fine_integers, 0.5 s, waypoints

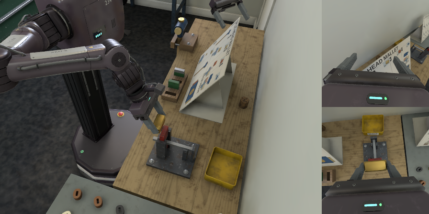R 511 -173 190, 45 13 -88, 27 -96 0, 64. L 518 364 310, 80 -40 -45, -47 -88 -4, 110. Base. Camera 821 -603 878, -38 54 -75, 82 57 0
51054,-17295,19023,-29592,-4148,-7343,6366,51830,36360,31035,24205,-6339,15086,11000,0,0,0

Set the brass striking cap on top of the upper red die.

52242,-16878,18409,-29584,-4167,-7351,5251,51795,36366,31059,24203,-6350,15098,11000,5,-29,0
